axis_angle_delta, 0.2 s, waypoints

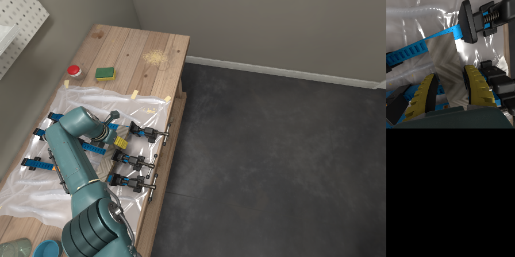R 369 375 71, 0 0 -100, -6 -100 0, 60. Base. Camera 255 12 732, 35 8 -93, 22 -98 0

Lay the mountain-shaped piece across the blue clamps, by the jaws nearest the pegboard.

position: 0.0 0.0 3.4; rotation: 0.00 0.00 -1.00 5.0; gripper: 5.9
base: 0.0 0.0 0.0
